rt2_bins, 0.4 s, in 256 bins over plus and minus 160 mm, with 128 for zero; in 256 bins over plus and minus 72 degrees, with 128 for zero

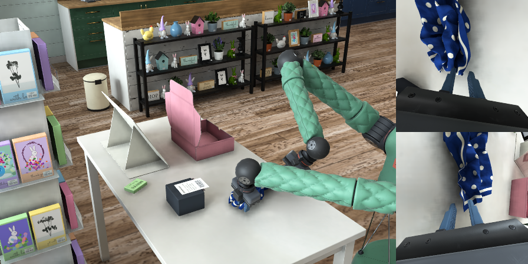R 688 -163 32, 51 -42 -75, 41 -65 64, 28. L 914 -60 34, -14 -37 -92, -17 92 -34, 28. Base. Camera 1585 1091 954, -36 -83 -42, -91 40 -2

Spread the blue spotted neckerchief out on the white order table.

0 130 127 125 128 128 128 190 127 126 125 128 128 128 190 128 128 128
